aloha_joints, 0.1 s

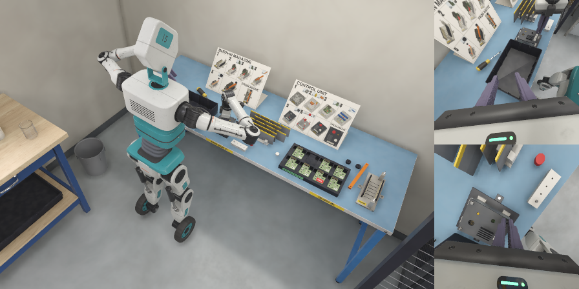R joints 57 60 -63 125 -104 97 126, 362 -251 58, 0 0 -100, -91 -41 0, 8. L joints 67 70 -41 139 -82 79 13, 366 159 251, 33 -47 -82, -82 -57 0, 48. Torso joints 404. Base. Camera -896 -994 1505, 57 36 -74, 57 -82 4
[1.177, 1.224, -0.718, 2.422, -1.424, 1.384, 0.227, 0.37, 1.001, 1.051, -1.103, 2.186, -1.817, 1.692, 2.208, 0.06, 0.404, 0.000, 0.000, 0.000]

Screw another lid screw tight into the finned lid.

[1.178, 1.223, -0.718, 2.422, -1.424, 1.385, 0.228, 0.37, 0.970, 1.043, -1.070, 2.186, -1.829, 1.707, 2.648, 0.18, 0.404, 0.000, 0.000, 0.000]
